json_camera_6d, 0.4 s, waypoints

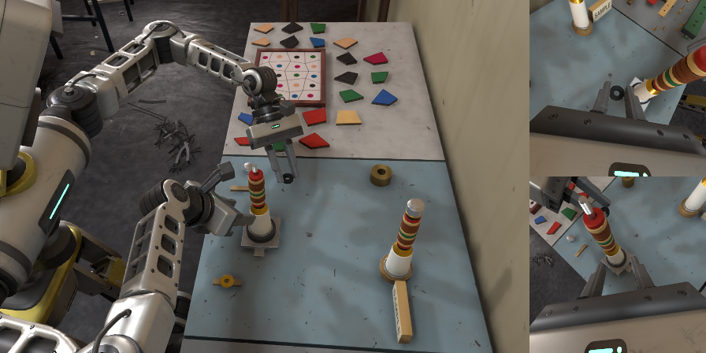R -49 69 879, 51 13 85, 71 49 -50, 45. L 49 -4 976, 29 95 7, -93 30 -20, 25. Base. Camera 848, -5 -67 -74
{"right": {"position": [-0.049, 0.069, 0.879], "rotation": [0.485, -0.860, -0.158, 0.712, 0.494, -0.500], "gripper": 0.045}, "left": {"position": [0.049, -0.004, 0.976], "rotation": [0.210, 0.006, -0.978, -0.933, 0.298, -0.199], "gripper": 0.025}, "base": [0.000, 0.000, 0.000]}

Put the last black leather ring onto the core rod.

{"right": {"position": [-0.074, 0.151, 0.897], "rotation": [0.616, -0.774, -0.144, 0.591, 0.576, -0.565], "gripper": 0.045}, "left": {"position": [-0.010, -0.051, 0.913], "rotation": [0.211, 0.008, -0.977, -0.935, 0.293, -0.200], "gripper": 0.000}, "base": [0.000, 0.000, 0.000]}
